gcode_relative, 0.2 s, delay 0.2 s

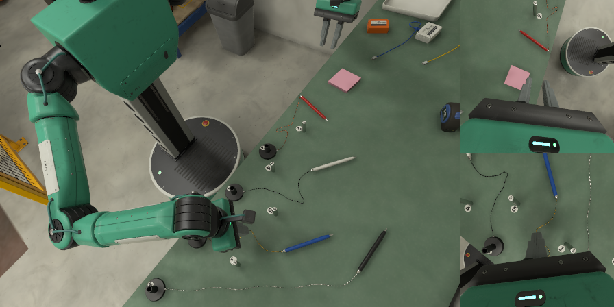R 693 -216 59, 22 26 -94, 76 -65 0, 0. L 573 379 154, 4 -32 -95, -100 -10 -1, 24. Camera 875 -269 753, -44 26 -86, 75 63 -20

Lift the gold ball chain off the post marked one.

T1 G91 G1 X-1.1 Y2.2 Z-14.7
